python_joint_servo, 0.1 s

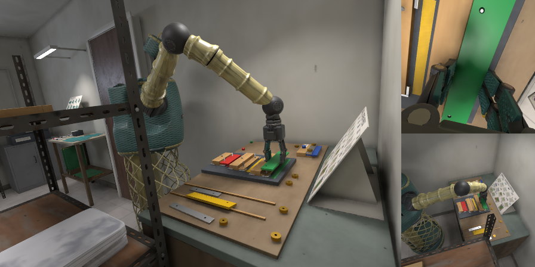R joints 136 43 8 97 -53 -47 -46, 725 -504 81, 0 0 -100, 88 -47 0, 50. Torso joints 675. Camera 563 -1425 404, -17 97 -19, 98 15 -12
arm.servo_j([2.372, 0.749, 0.146, 1.701, -0.928, -0.823, -0.809])
arm.gripper.move(0.050)
torso.move(0.675)

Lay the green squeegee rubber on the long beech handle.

arm.servo_j([2.367, 0.749, 0.146, 1.701, -0.929, -0.816, -0.809])
arm.gripper.move(0.040)
